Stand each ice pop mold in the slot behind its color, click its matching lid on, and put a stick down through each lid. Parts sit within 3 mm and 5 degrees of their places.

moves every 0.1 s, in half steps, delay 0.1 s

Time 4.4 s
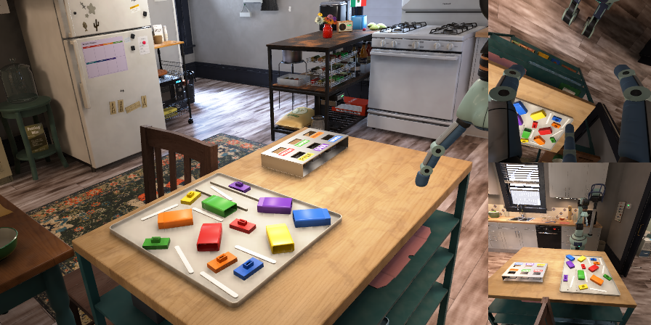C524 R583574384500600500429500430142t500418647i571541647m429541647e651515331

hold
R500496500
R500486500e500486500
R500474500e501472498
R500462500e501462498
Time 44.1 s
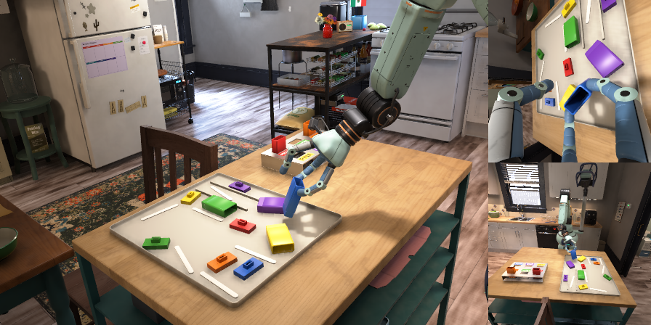C524 R525613475425566498566575502059t500463646i533519647m467518647e598495448

R499486502499498502500
R500496500
Ri497499500
hold
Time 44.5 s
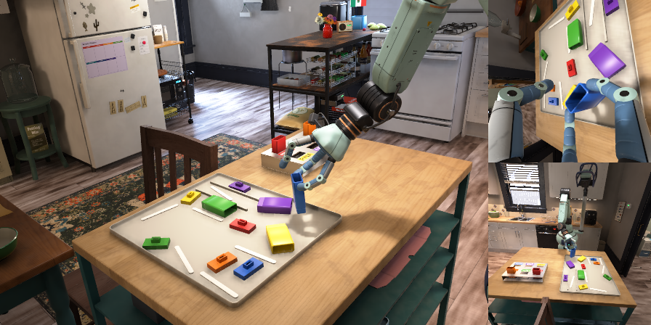C524 R525610476425566497566575502059t500463646i533519647m467519647e600494446

Rm503499499
hold
Ri497499499
Ri496499499m503499499
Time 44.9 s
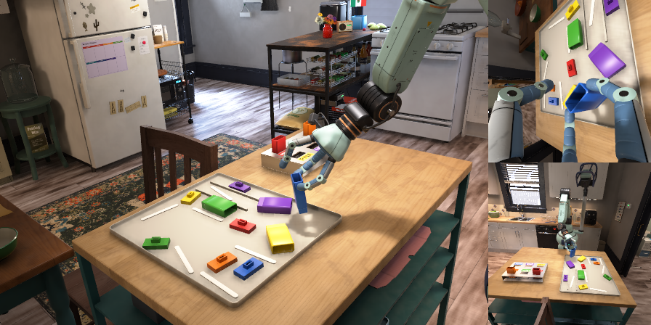C524 R525610475425566497566575502058t500463646i533519647m468519647e600494446

Ri496498499
R508490521502502501500t500501500i495497499m504498499
R520476553502506501500t500505499i491495497m508496498
R531474581503510502500t500506499i490495497m510495498
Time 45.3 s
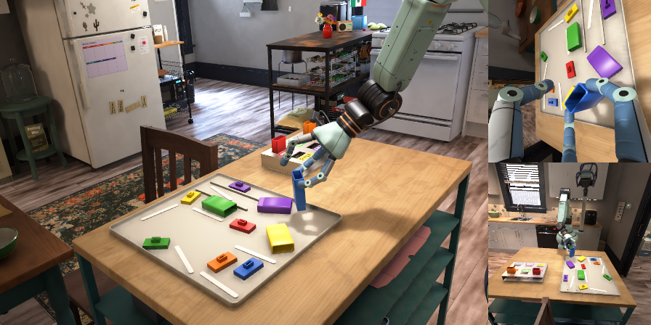C524 R526609479424565498565576502057t500464646i532518647m467518647e600493447

R539480599504516505500
R540486609504520505500
R542490610506522506500t500497501i498502500m502502500
R542490610508524507500
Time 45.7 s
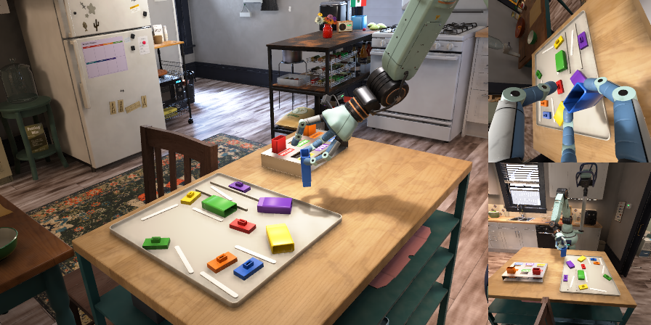C524 R534605501423563509563578496051t500469645i532515646m468515646e606494452

R540488609508526507500i497503500m503503500
R541490608509526505500m504501500
R541490608509526505500i496501500m505501500
R542490613508528507500i495500500
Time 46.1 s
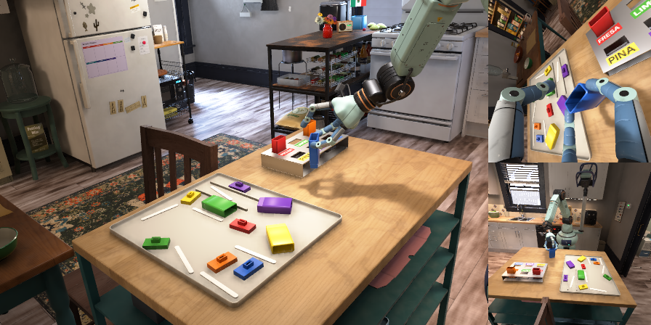C524 R543602525423558527558581490056t500466646i532518647m467519647e610497459

R540488609508528507500m506499499
R542488610509528508500i494499500
R542488610509528508500i494498499
R540490609508526507500i493498499m507497499
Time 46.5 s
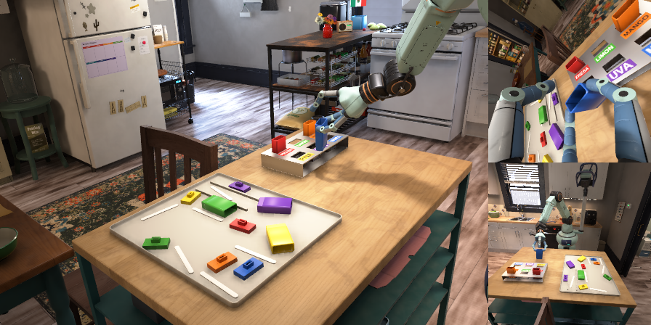C524 R552600550427552545551585483057t500466646i532519648m468519647e613501466

R539490611506526506500m507497498
R540494609507522504500i492498498
R540500609507520504500i492497498m508497498
R533512589505514503500
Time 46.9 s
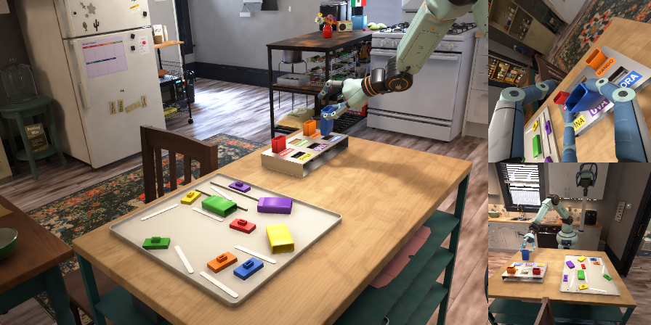C524 R561598575434547559544587479056t500466646i532519647m468518647e615509474

R519528558503508502500i491497497m509498498
R510530531502506501500
R504520514502504501500
R501508505i491498498m510498498
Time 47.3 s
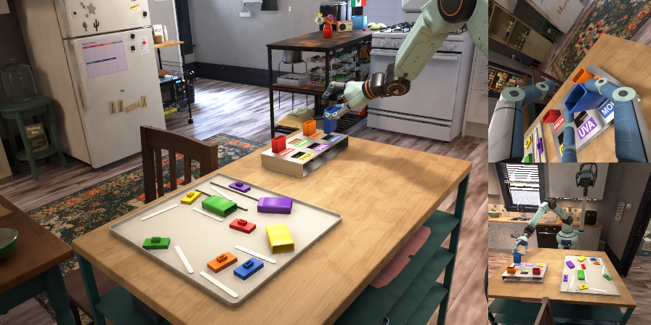C524 R565603586437545563542588478055t500466646i532517647m468517647e617518482

Ri490498498
hold
Rm511498498
Rm511498497
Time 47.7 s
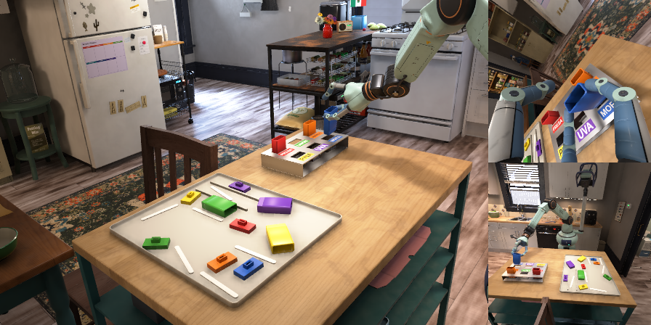C524 R565604587437545564541588478055t500466646i531517647m468517647e617519483

Ri489498498m512498497
R500504500501498503500
R503514499504494509500m512499497
R504522500507492516500i488498497
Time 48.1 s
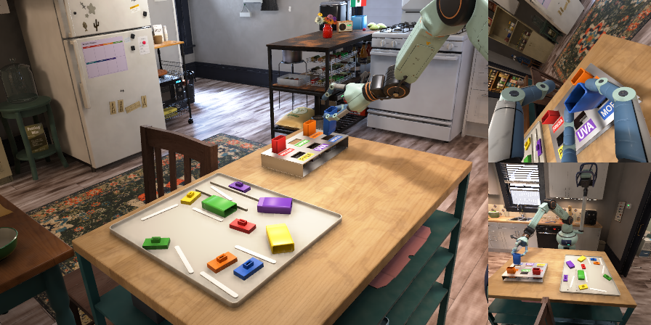C524 R565604587436544563540589479055t500466646i532517647m469517647e617519483

R504520500
R503514499502498504500i487498497m513499497
R501512498
R500512500i486498497
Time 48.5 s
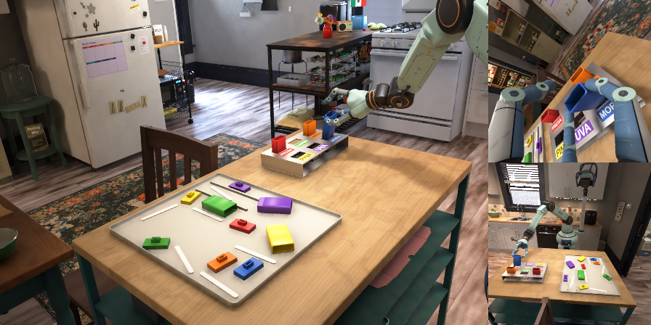C524 R566608586431538562535592483055t500466646i532517647m469517647e618524486

R499508502
R499508502
Ri485498497m514498497
R500504500
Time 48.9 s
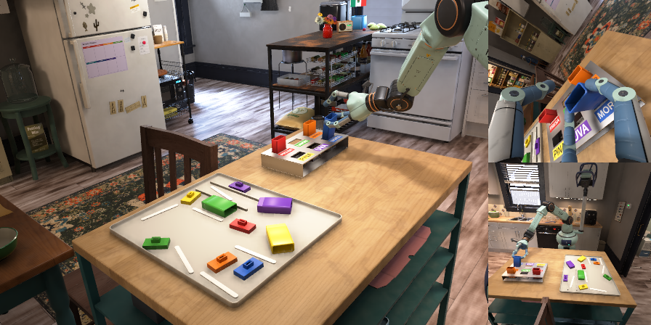C524 R566610587431538562535592483055t500466646i532517647m469517647e618525487

hold
Ri484498496
hold
Rm515498497
Rm516498496
hold
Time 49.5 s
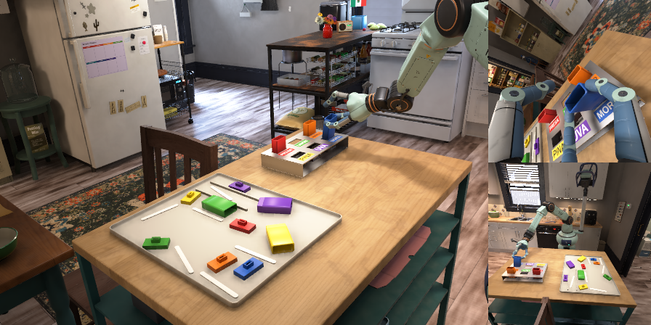C524 R566610587431538562535592483055t500466646i531518647m468518647e618526487

R499500502i484497496
R499502506502502501500i483497495
R499504509503504502500m517497495
R500506507
R501506503i483497495
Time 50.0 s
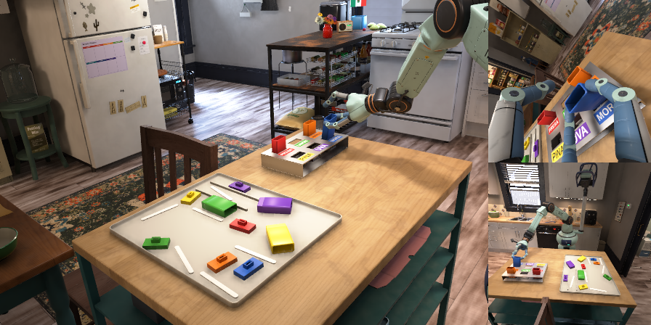C524 R566611588432536564534593484055t500466646i531518647m468518647e618527488

R501504491
R502504485m518497495
R501506491498500499500i482496495
R499510502494500499500
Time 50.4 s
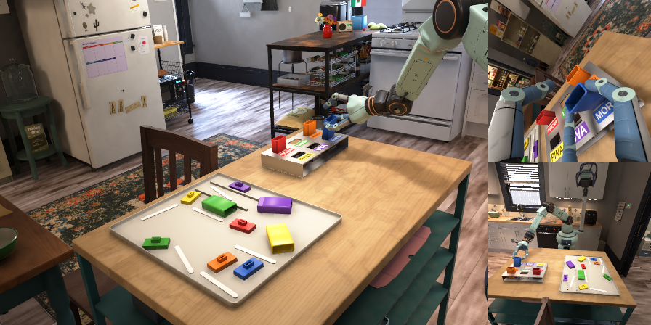C524 R566612587432536564534593484054t500466646i531517647m469518647e617527488

R498512508489500496500m518497495
R496510511484500495500i481498495
R494512518478500494500m519496495
R494516522475500492500
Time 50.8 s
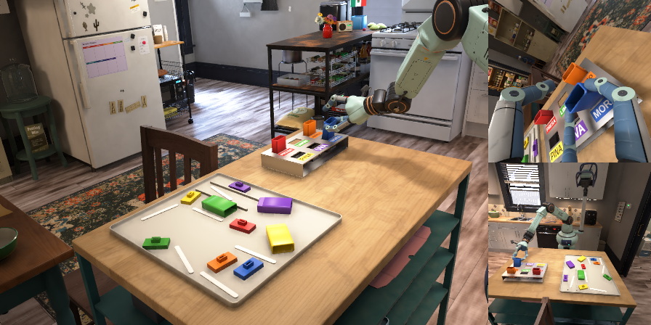C524 R565614588433542561536590477054t500466646i531516647m469518647e617528488

R494518518482500492500i480499494
R496518511491500495500m519496494
R498516503
R500510500t500492501i487503496m513500496
